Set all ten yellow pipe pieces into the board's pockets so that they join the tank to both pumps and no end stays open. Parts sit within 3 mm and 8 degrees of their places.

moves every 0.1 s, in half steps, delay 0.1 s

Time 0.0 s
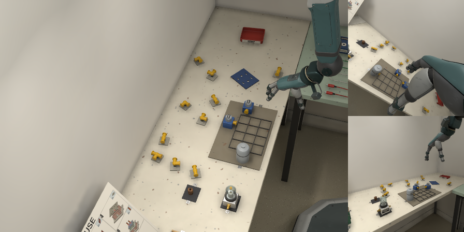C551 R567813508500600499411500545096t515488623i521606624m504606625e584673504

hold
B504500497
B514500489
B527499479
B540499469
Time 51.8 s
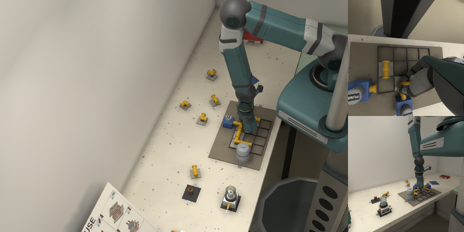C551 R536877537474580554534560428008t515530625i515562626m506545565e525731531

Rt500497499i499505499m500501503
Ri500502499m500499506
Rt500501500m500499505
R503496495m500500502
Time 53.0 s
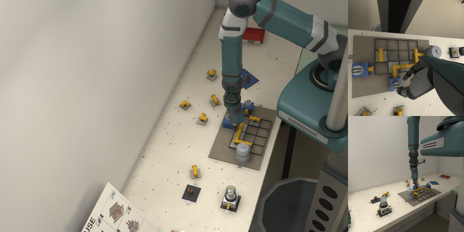C551 R517863539476580555532560427011t515528624i515566625m506544574e531717527

R382510532500506500500
R403520526501506502500
R432524518501504502500
R459520511
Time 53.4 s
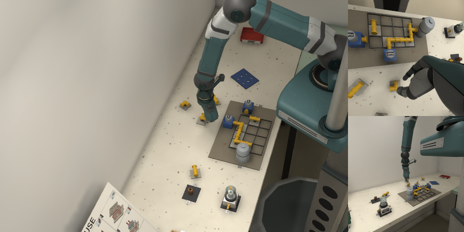C551 R496867545479580556529560425011t515528624i515566625m506544574e527725529

R477516508
R491510505
R498506501
hold
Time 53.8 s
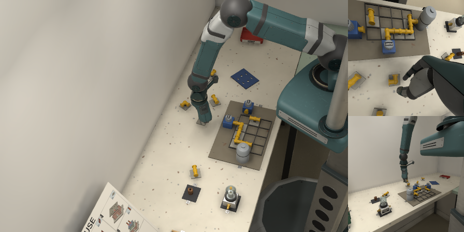C551 R493869546478580556529560425011t515528624i515566625m506544574e526728529

hold
hold
R503518503500502500500
R508536506
R506540509500502500500
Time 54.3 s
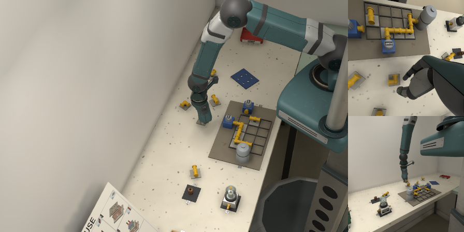C551 R494873547479580556528560425011t515528624i515566625m506544574e525732530

R501534510
R499524511
R499514511
hold
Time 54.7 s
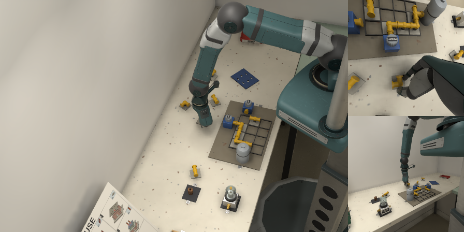C551 R494878549479580557528560425011t515528624i515566625m506544574e523737532

hold
R500500500
hold
Rt500505500i500496500
hold
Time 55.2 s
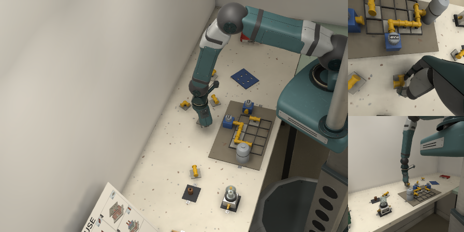C551 R494879549479580557527560425008t515530624i515564625m506544574e523737532

Rt500505500i500495500
Rt500505500i500495500
Rt500502499i500498499
Rt501505498i501495498m500500498
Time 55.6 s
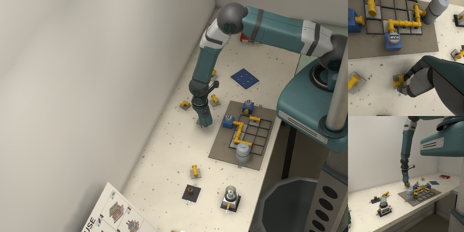C551 R494879549479580557527560425005t515532625i515561625m506544574e523737532

R502496501m500500497
R513478503t501507499i501494499m500500497
R532454502m500500497
R565436501500496500500m500500497
